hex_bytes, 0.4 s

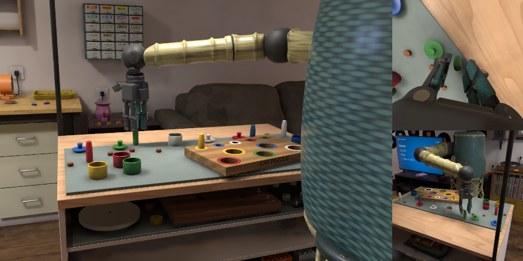R -202 298 1279, 0 100 0, 58 0 81, 36. Camera 380, 1 24 97, 100 -2 0

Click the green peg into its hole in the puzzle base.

80780193B800800800AEC
